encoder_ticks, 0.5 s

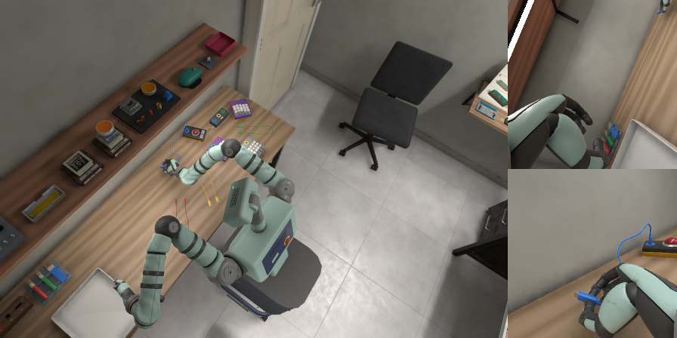R joints 133 28 -133 89 -156 63 2, 727 -33 26, 67 49 -56, 59 -81 0, 0, tips 15 30 90, 17 46 92, 5 36 57. L joints 146 30 87 123 -22 -139 -82, 393 513 241, 38 24 -89, -92 23 -33, 14, tips 14 -21 90, 14 -58 91, 5 -36 62. Torso joints 99. Base. Camera 36 417 1533, 18 -44 -88, -82 -57 12
3562,2366,536,3058,273,2765,2075,0,15,30,90,17,46,92,5,36,57,3704,2392,3040,3447,1799,462,1111,14,14,-21,90,14,-58,91,5,-36,62,99,0,0,2048

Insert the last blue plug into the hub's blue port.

3579,2377,540,3066,289,2761,2059,0,16,35,87,17,40,89,5,37,53,3704,2392,3040,3447,1799,462,1112,14,14,-21,90,14,-58,91,5,-36,62,99,0,0,2048
